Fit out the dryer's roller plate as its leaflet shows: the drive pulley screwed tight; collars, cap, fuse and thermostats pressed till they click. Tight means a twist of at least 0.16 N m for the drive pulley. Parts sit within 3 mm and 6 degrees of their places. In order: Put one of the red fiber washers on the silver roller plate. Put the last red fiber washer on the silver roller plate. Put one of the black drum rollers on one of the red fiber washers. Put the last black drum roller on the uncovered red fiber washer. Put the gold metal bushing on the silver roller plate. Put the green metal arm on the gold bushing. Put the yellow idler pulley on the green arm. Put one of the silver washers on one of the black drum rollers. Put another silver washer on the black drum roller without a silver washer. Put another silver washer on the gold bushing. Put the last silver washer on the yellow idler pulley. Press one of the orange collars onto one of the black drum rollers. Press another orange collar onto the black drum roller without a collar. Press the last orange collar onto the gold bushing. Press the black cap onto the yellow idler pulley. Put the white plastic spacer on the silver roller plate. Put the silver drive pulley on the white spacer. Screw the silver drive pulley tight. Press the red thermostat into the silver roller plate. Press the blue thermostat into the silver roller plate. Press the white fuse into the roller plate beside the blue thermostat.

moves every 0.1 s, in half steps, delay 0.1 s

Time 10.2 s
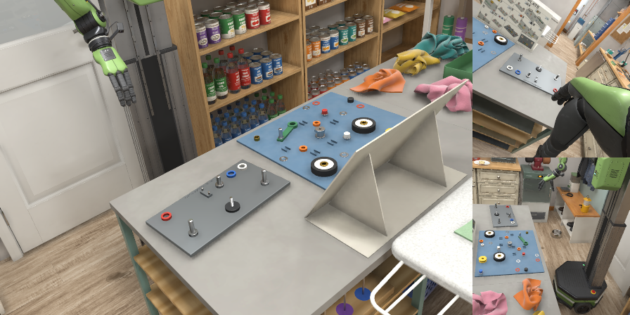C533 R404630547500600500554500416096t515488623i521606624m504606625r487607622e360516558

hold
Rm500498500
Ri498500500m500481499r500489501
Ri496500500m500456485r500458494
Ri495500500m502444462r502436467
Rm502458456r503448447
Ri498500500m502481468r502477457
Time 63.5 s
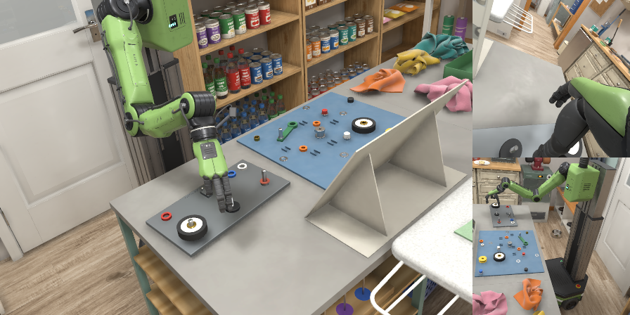C533 R476665463500600500523500403087t515496624i524597626m506597625r490540566e417645531

R587500542500464500500
R590500543500464500500
R592500544499464498500
R595500545499466498500
R596500547502466499500
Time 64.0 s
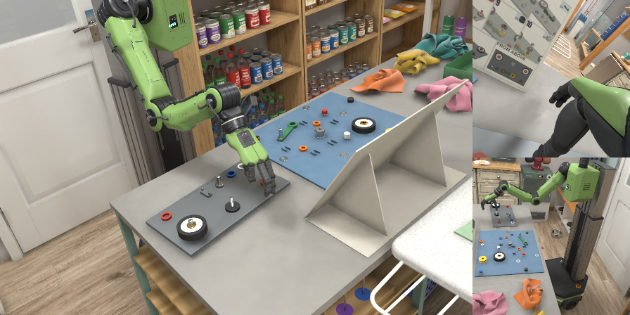C533 R499665474500600500553500415087t515496624i524597626m506597625r490540566e432645537

R595500545502468499500
R590500543500470500500
R567500532499478498500
R533500518
R507500505
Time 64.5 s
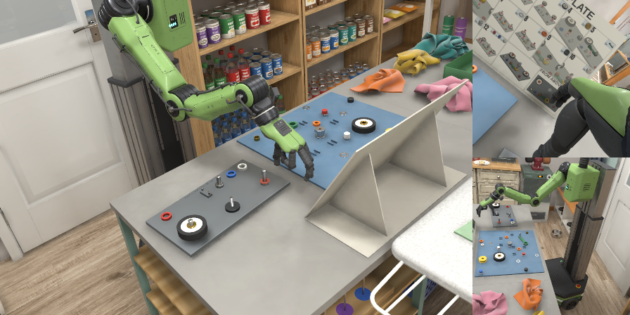C533 R520665484500600500572500431087t515496624i524597626m506597625r490540566e447640543

R499500503500500500500
hold
R501500502
hold
hold
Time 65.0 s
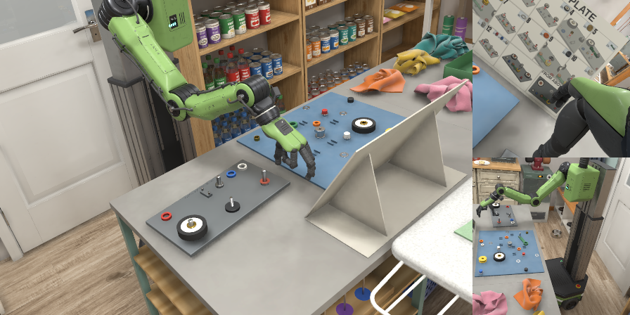C533 R520665484500600500572500431087t515496624i524597626m506597625r490540566e447640543

B500500507
B500500520
R503500501500500500500 B500500537
B500500551
R503500503 B500500562
B500500570
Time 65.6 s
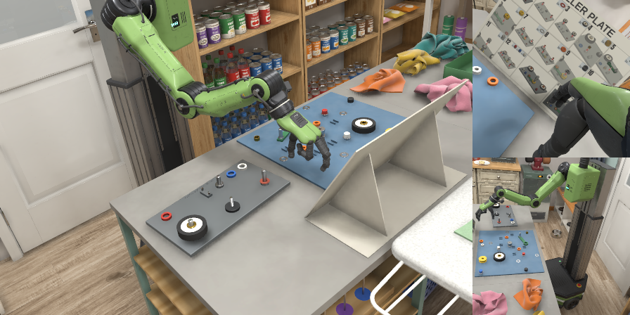C533 R536665497500600500580500440087t515496624i524597626m506597625r490540566e459640548

B500500575
B500500577
B500500576
B500500571
B500500563
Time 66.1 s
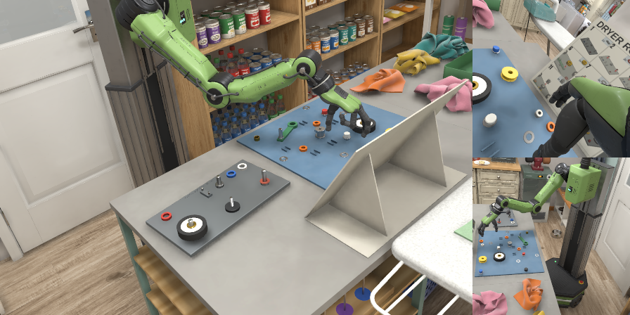C533 R564665529500600500592500461087t515496624i524597626m506597625r490540566e475640559

B500500553
B500500540
B500500525
R500500498
R498500496
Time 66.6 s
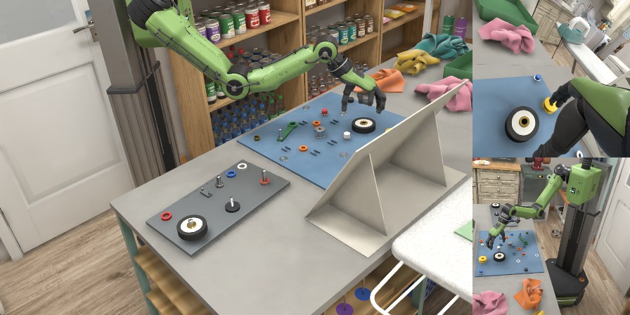C533 R579665556500600500597500477087t515496624i524597626m506597625r490540566e486640570

hold
hold
hold
R502504504
R512526521500494500500
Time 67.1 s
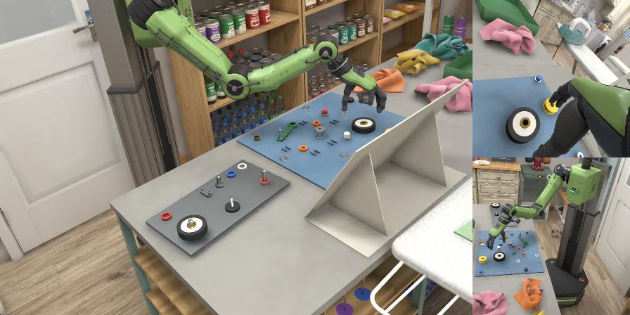C533 R579665556500600500597500477087t515496624i524597626m506597625r490540566e486640570

R521550538500488500500
R521568536500488500500
R512574519
R503560506
R500538502
